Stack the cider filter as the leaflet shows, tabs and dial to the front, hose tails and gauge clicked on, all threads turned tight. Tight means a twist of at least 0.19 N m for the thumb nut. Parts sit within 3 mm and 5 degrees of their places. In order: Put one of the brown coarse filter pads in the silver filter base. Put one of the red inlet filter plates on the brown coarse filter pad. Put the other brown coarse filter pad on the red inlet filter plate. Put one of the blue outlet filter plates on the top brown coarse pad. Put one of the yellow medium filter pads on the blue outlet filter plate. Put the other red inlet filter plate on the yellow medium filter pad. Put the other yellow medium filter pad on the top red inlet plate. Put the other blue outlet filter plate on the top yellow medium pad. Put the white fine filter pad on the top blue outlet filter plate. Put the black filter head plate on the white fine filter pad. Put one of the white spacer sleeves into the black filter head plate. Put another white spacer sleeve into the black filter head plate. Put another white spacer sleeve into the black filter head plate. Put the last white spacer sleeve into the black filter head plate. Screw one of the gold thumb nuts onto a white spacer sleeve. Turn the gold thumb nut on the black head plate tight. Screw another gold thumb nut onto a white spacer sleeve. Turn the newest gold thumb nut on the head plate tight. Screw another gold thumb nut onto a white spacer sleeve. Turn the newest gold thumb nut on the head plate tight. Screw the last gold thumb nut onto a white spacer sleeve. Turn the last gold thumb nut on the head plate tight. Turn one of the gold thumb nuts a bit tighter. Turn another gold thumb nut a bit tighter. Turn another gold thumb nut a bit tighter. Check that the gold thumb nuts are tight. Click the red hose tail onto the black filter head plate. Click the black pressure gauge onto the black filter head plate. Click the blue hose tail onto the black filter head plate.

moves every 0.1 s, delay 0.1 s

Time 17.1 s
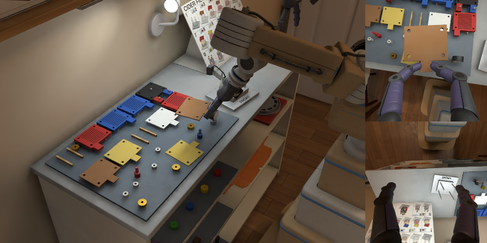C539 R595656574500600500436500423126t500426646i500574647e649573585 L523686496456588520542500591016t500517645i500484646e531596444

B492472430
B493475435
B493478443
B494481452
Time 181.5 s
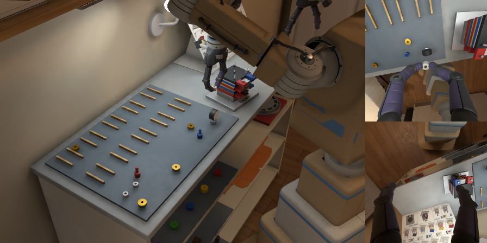C539 R607656573500600500415500447126t500426646i500574647e661573567 L528681523500600500568500573010t500513646i500486647e509591477

B524445500
B520452499
B517459499
B513470500
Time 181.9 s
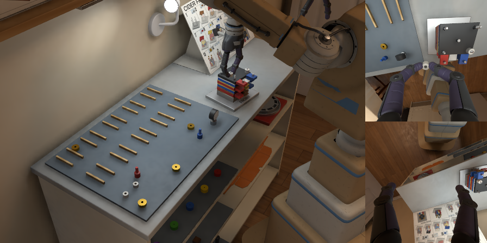C539 R621656594500600500415500447126t500426646i500574647e675573588 L543681544500600500568500573010t500513646i500486647e523591497

B509479500
B504491500
hold
hold
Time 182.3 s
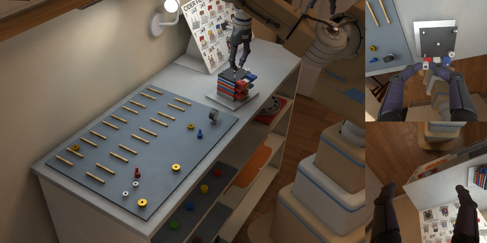C539 R628656603500600500415500447126t500426646i500574647e681573596 L549681552500600500568500573010t500513646i500486647e529591505

hold
hold
hold
Lt500494498i500511495
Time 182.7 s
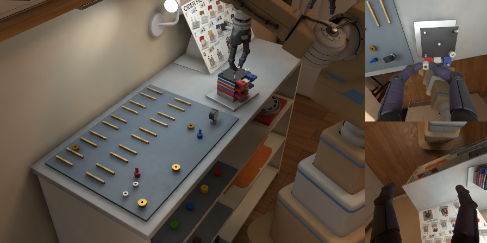C539 R627656602500600500415500447126t500426646i500574647e681573596 L549681552500600500568500573010t500513646i500486647e529591506

hold
hold
hold
L499502501
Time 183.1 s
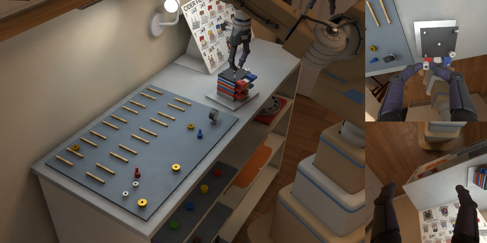C539 R627656602500600500415500447126t500426646i500574647e681573596 L549681552500600500568500573010t500514646i500487646e529591506

L497506503
L497509503i500509497
L498510502
L500509500
